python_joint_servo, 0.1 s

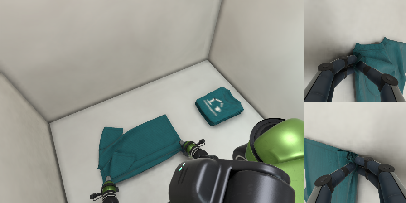R joints 5 -38 123 36 -22 133, 379 -217 27, 47 0 -88, -86 -23 -45, 0, tips 0 -7 144, 12 8 146, -12 9 146. L joints 5 -39 123 39 -22 130, 378 215 26, 47 0 -88, 86 -24 46, 0, tips 0 10 144, 12 -5 146, -12 -5 145. Torso joints 636. Base. Camera 41 99 1107, 53 -23 -82, -44 -90 -4
right.servo_j([0.087, -0.668, 2.150, 0.636, -0.389, 2.328])
right.gripper.move(0.000)
right.move_thumb(0.000, -0.007, 0.144)
right.move_index(0.012, 0.008, 0.146)
right.move_middle(-0.012, 0.009, 0.146)
left.servo_j([0.089, -0.674, 2.149, 0.681, -0.390, 2.274])
left.gripper.move(0.000)
left.move_thumb(0.000, 0.010, 0.144)
left.move_index(0.012, -0.005, 0.146)
left.move_middle(-0.012, -0.005, 0.145)
torso.move(0.636)
base.move(0.000, 0.000, 0.000)

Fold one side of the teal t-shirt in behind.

right.servo_j([0.087, -0.668, 2.150, 0.637, -0.389, 2.326])
right.gripper.move(0.036)
right.move_thumb(0.000, -0.029, 0.145)
right.move_index(0.012, 0.028, 0.147)
right.move_middle(-0.012, 0.027, 0.147)
left.servo_j([0.089, -0.674, 2.150, 0.683, -0.390, 2.272])
left.gripper.move(0.035)
left.move_thumb(0.000, 0.028, 0.145)
left.move_index(0.012, -0.028, 0.146)
left.move_middle(-0.012, -0.028, 0.146)
